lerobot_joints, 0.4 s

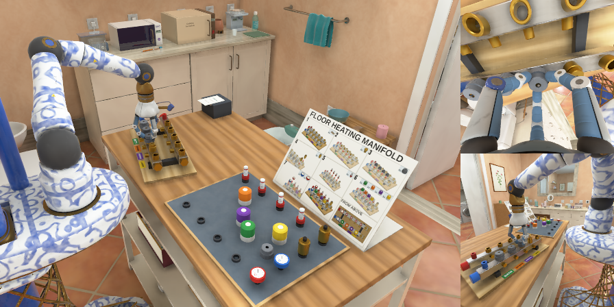R joints -85 54 -69 105 58 66 140, 416 281 106, -2 1 -100, -82 -57 1, 29, tips 0 -20 146, 20 12 145, -21 12 146. Torso joints 592. Base. Camera -25 -960 801, 47 71 -52, 84 -55 1
{"j1.pos": -84.9, "j2.pos": 54.3, "j3.pos": -69.0, "j4.pos": 104.9, "j5.pos": 57.7, "j6.pos": 65.5, "j7.pos": 139.8, "grip.pos": 20, "thumb_x.pos": 0.0, "thumb_y.pos": -19.7, "thumb_z.pos": 146.3, "index_x.pos": 19.7, "index_y.pos": 12.0, "index_z.pos": 145.4, "middle_x.pos": -21.5, "middle_y.pos": 12.1, "middle_z.pos": 146.0, "t1.pos": 592.4, "forward.pos": 0.0, "left.pos": 0.0, "turn_left.pos": 0.0}

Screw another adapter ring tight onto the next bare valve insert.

{"j1.pos": -84.8, "j2.pos": 54.5, "j3.pos": -68.8, "j4.pos": 105.0, "j5.pos": 58.0, "j6.pos": 65.3, "j7.pos": 139.7, "grip.pos": 31, "thumb_x.pos": 0.0, "thumb_y.pos": -29.8, "thumb_z.pos": 146.0, "index_x.pos": 26.9, "index_y.pos": 16.1, "index_z.pos": 146.2, "middle_x.pos": -27.7, "middle_y.pos": 16.0, "middle_z.pos": 145.9, "t1.pos": 592.2, "forward.pos": 0.0, "left.pos": 0.0, "turn_left.pos": 0.0}
